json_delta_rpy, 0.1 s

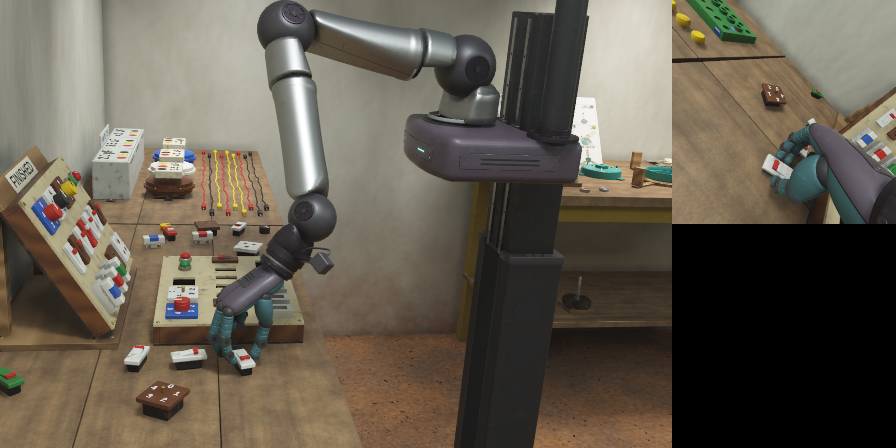R 481 303 31, 0 0 -100, 96 28 0, 24, tips 15 28 125, 24 66 126, 6 67 125, -10 40 66, -21 39 60. Base. Camera 549 1355 559, -18 -94 -28, -98 17 6

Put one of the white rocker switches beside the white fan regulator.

{"arm": {"grip": 0.06, "thumb": {"thumb_x": 0.0, "thumb_y": 1.7, "thumb_z": 0.0}, "index": {"index_x": 0.0, "index_y": -2.1, "index_z": 0.0}, "middle": {"middle_x": 0.0, "middle_y": -1.9, "middle_z": 0.0}}}
